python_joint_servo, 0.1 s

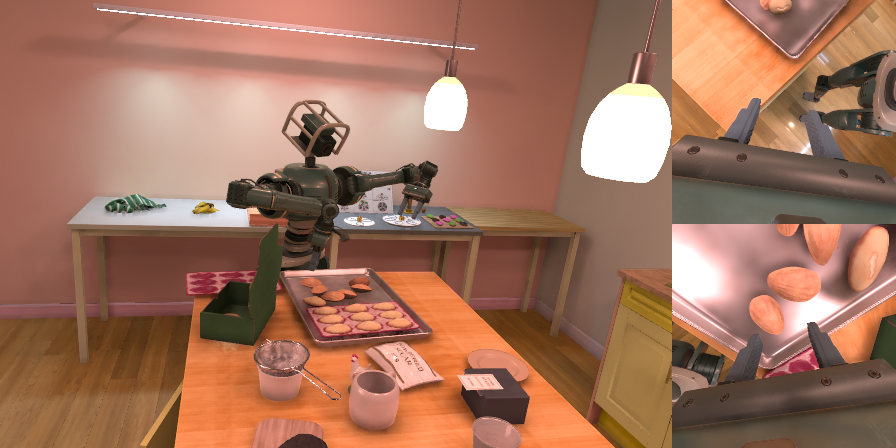R joints 116 60 -115 121 -79 92 23, 362 -277 96, -11 -14 -98, 57 -82 5, 58. L joints 110 64 -90 108 -53 80 -43, 412 190 229, 0 -55 -84, -100 0 0, 58. Torso joints 486. Base. Camera 1527 -1468 730, -64 71 -28, 72 69 8
right.servo_j([2.030, 1.043, -2.004, 2.104, -1.371, 1.608, 0.398])
right.gripper.move(0.058)
left.servo_j([1.915, 1.109, -1.563, 1.878, -0.927, 1.400, -0.755])
left.gripper.move(0.058)
torso.move(0.486)
base.move(0.000, 0.000, 0.000)

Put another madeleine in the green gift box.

right.servo_j([1.976, 1.016, -2.007, 2.133, -1.358, 1.571, 0.376])
left.servo_j([1.916, 1.109, -1.563, 1.879, -0.927, 1.400, -0.753])
